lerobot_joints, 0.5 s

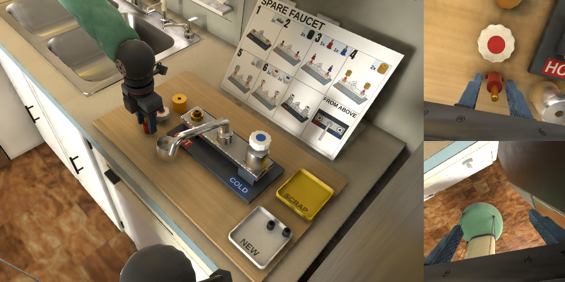R joints -7 27 -11 132 28 -115 29, 468 -275 981, 0 0 -100, 0 -100 0, 110. L joints 79 45 -115 112 -112 63 -94, 632 193 951, 0 0 -100, 22 -98 0, 40. Torso joints 944. Base. Camera 451 -398 1575, 37 54 -75, 85 -53 3
{"right_j1.pos": -7.4, "right_j2.pos": 27.3, "right_j3.pos": -11.3, "right_j4.pos": 131.9, "right_j5.pos": 27.6, "right_j6.pos": -115.1, "right_j7.pos": 28.7, "right_grip.pos": 100, "left_j1.pos": 78.7, "left_j2.pos": 45.5, "left_j3.pos": -114.6, "left_j4.pos": 111.7, "left_j5.pos": -111.9, "left_j6.pos": 63.3, "left_j7.pos": -93.9, "left_grip.pos": 37, "t1.pos": 943.5, "forward.pos": 0.0, "left.pos": 0.0, "turn_left.pos": 0.0}

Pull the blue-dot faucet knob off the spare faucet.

{"right_j1.pos": -7.3, "right_j2.pos": 27.3, "right_j3.pos": -11.2, "right_j4.pos": 131.9, "right_j5.pos": 27.7, "right_j6.pos": -115.2, "right_j7.pos": 28.7, "right_grip.pos": 100, "left_j1.pos": 83.7, "left_j2.pos": 46.7, "left_j3.pos": -112.9, "left_j4.pos": 115.7, "left_j5.pos": -107.3, "left_j6.pos": 67.4, "left_j7.pos": -93.7, "left_grip.pos": 37, "t1.pos": 942.8, "forward.pos": 0.0, "left.pos": 0.0, "turn_left.pos": 0.0}
